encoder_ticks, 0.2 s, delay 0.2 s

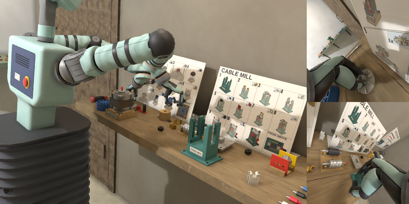R joints 115 87 -116 131 -146 98 -88, 432 -343 153, 0 0 -100, 60 -80 -1, 9, tips 14 24 91, 14 55 92, 5 36 62. L joints 101 16 -115 54 -117 110 -67, 562 109 24, 0 1 -100, 5 -100 -1, 13, tips 13 -25 104, 18 -49 105, 3 -51 105. Torso joints 253. Base. Camera -533 -1280 612, 64 70 -32, 75 -66 6
3358,3035,727,3534,388,3166,1050,9,14,24,91,14,55,92,5,36,62,3192,2225,742,2664,715,3296,1285,13,13,-25,104,18,-49,105,3,-51,105,253,0,0,2048

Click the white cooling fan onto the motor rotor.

3358,3035,727,3534,388,3167,1050,9,14,24,91,15,55,91,5,37,62,3215,2241,744,2690,720,3308,1283,0,13,-32,102,18,-46,104,3,-47,104,253,0,0,2048
